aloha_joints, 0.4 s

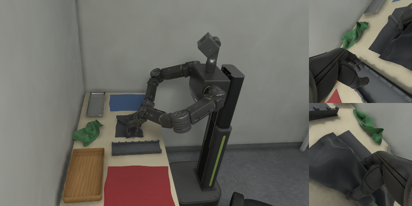R joints 64 32 -100 101 24 -67 89, 511 -80 15, 0 0 -100, 100 0 0, 59, tips 13 -6 104, 19 66 108, 2 66 108, -12 59 105, -27 60 94. L joints 87 41 -108 104 54 -49 57, 537 115 108, -8 3 -100, -92 37 9, 24, tips 13 -21 104, 18 -58 105, 3 -57 105, -11 -58 102, -23 -59 92. Torso joints 737. Base. Camera 636 1297 1069, -16 -84 -52, -99 14 7
[1.514, 0.718, -1.893, 1.808, 0.947, -0.857, 0.992, 0.30, 0.013, -0.021, 0.104, 0.018, -0.058, 0.105, 0.003, -0.057, 0.105, -0.011, -0.058, 0.102, -0.023, -0.059, 0.092, 1.122, 0.563, -1.737, 1.763, 0.418, -1.171, 1.550, 0.74, 0.013, -0.006, 0.104, 0.019, 0.066, 0.108, 0.002, 0.066, 0.108, -0.012, 0.059, 0.105, -0.027, 0.060, 0.094, 0.737, 0.000, 0.000, 0.000]

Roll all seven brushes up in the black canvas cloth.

[1.514, 0.718, -1.893, 1.809, 0.947, -0.857, 0.992, 0.30, 0.013, -0.021, 0.104, 0.018, -0.057, 0.106, 0.003, -0.057, 0.105, -0.010, -0.058, 0.103, -0.024, -0.059, 0.092, 1.154, 0.553, -1.716, 1.718, 0.587, -1.159, 1.453, 0.62, 0.013, -0.005, 0.104, 0.018, 0.055, 0.107, 0.003, 0.058, 0.107, -0.010, 0.050, 0.103, -0.026, 0.057, 0.094, 0.737, 0.000, 0.000, 0.000]
